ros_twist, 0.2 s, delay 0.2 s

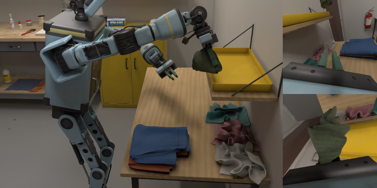R 677 -331 1258, 37 -34 -86, 11 94 -32, 11. L 508 22 1040, 47 -87 -13, -79 -35 -49, 15. Base. Camera 508 -1549 1717, -11 89 -45, 99 10 -4

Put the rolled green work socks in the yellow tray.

right_twist: {linear: {x: 0.000, y: 0.000, z: 0.000}, angular: {x: 0.00, y: 0.00, z: 0.00}}
right_gripper: {position: 0.006}
left_twist: {linear: {x: 0.000, y: 0.000, z: 0.000}, angular: {x: 0.00, y: 0.00, z: 0.00}}
left_gripper: {position: 0.015}
cmd_vel: {linear: {x: 0.147, y: 0.004}, angular: {z: -0.01}}
